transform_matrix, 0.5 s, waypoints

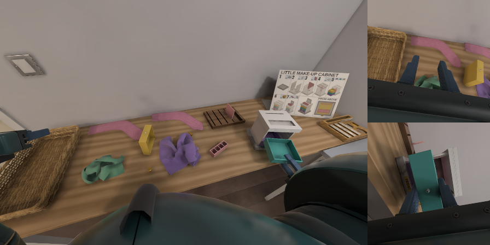R 267 -544 75, 99 -7 9, -9 4 100, 36. L 465 355 301, 83 -8 -55, -10 -100 0, 38. Base. Head -15 44. Camera 109 -21 587, 69 -19 -69, -26 -97 0
right matrix: 0.073 -0.086 0.994 0.267 0.997 0.039 -0.070 -0.544 -0.033 0.996 0.088 0.075; gripper: 0.036
left matrix: 0.551 -0.097 0.829 0.465 -0.051 -0.995 -0.082 0.355 0.833 0.003 -0.553 0.301; gripper: 0.038
base: 0.000 0.000 0.000
head: -0.261 0.768

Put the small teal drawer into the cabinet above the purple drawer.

right matrix: 0.072 -0.088 0.994 0.276 0.997 0.039 -0.069 -0.543 -0.033 0.995 0.090 0.074; gripper: 0.001
head: -0.259 0.768
